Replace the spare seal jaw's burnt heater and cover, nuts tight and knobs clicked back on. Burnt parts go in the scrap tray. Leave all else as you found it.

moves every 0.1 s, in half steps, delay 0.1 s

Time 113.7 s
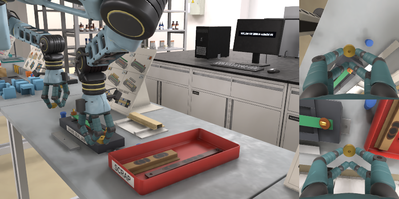C515 R467577431499600500586501449022t519481630i519520631m481506626r481493626e497490368 L418573503500600500518500598023t518520630i519481631m481494627r481506627e355500542

R525486523500336500500e513466531 L540488501500428500500
R525484530500336500500e514466537 L540490501500428500500
R524484537500336500500e513468544 L541490500501428498500
R523484542501336498500e511470550 L544490500501430498500
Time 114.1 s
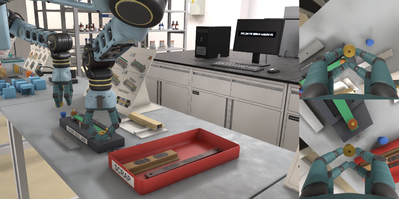C515 R470575434499600500598501521022t519481630i519520631m481506626r481493626e499486372 L423572503499600500485500599023t518520630i519481631m481494627r481506627e358502542

R522484549501336498500e510468557 L544488497501434498500
R517484555500338500500 L544488497500442500500
R513482560500340500500 L541490494500454500500
R508480563500348500500 L538494495500464500500
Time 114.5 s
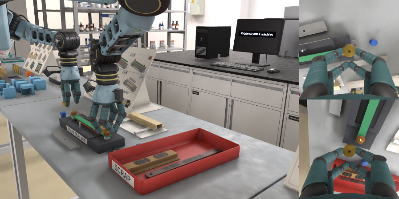C515 R473573442500600499548500588022t519481630i519520631m481506626r481493626e501482380 L430571503500600500453500588023t518520630i519481631m481494627r481506627e364504541

R504480562500370500500 L529500495501476498500
R499484556500394500500 L522504495
R498494544501428498500 L513508497
R497504529503454500500 L505510497
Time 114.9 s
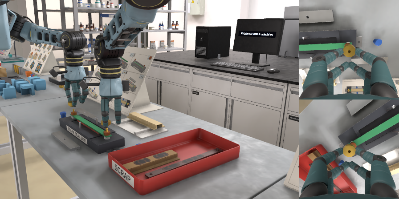C515 R474571451500600499483501598022t519481630i519520631m481506626r481493626e501478389 L435571503500600500442500581023t518520630i519481631m481494627r481506627e368506539

R497510516 L501508498500498500500
R498510506502488501500 L498506499
L498504499
hold
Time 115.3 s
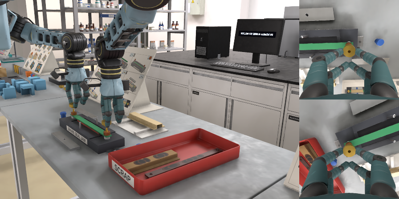C515 R474572454500600500468500595022t519481630i519520631m481506626r481493626e501479393 L435572503500600500441500581023t518520630i519481631m481494627r481506627e369506539

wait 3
R498500499
R498502499 L500502497
R498506496 L500504497
R498508496 L498508496
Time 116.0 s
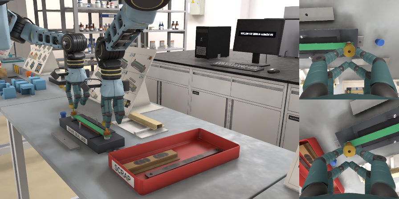C515 R474572454500600500468500595022t519481630i519520631m481506626r481493626e501479393 L435572503500600500441500580023t518520630i519481631m481494627r481506627e369507539

R498512496 L497510497
R498512499 L497510497
R498512499 L498510499
R498512499 L498510499
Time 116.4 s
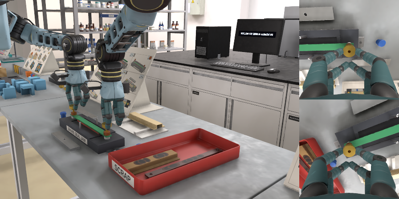C515 R474574454500600500468500595022t519481630i519520631m481506626r481493626e501480393 L435574502500600500441500580023t518520630i519481631m481494627r481506627e369507538

R498510499 L498510499
Rt500511497i500480492 L498506499
hold
hold
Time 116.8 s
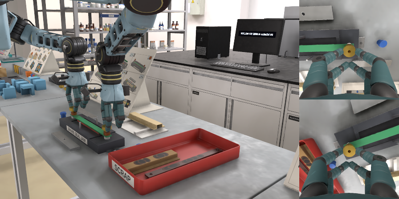C515 R474576454500600500468500595022t519481630i519520631m481506626r481493626e501481394 L435576502500600500441500580023t518520630i519481631m481494627r481506627e369508538

R500500490500550500500t500514495i500477490m500493496r500508496 L502500491500550500500t500487496i500523491m500511495r500489495
R499502482500600500500t500520491i500469484m500484491r500516491e501508483 L505500484500598500500t500479492i500533483m500520488r500480488e522484505
R497502475500642500500t500521491i500468484 L505500475500642500500t500478491i500535481m500522486r500478486e529478505
R493500474500660500500t500522491i500467483m500483490r500517490 L501500473500660500500i500534481e529476505
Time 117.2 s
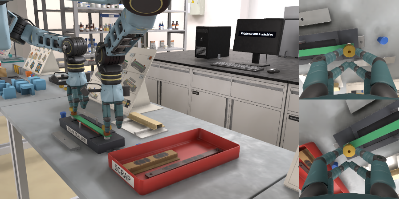C515 R474576453500600500485500599022t519481631i519519630m481506626r481494626e501482393 L436576502500600500456500590022t518520630i519481630m481494627r481505627e370507538

R487500474500666500500i500466482m500482490r500518490 L496500473500668500500i500532482m500520487r500480487e525476505
R483500476500670500500 L490500474500670500500t500479492i500531483m500519488r500481488e521474506
R479500481500670500500 L485500477500670500500e517472508
R476500485500672500500 L481500479500670500500t500480492i500531484m500518489r500482489
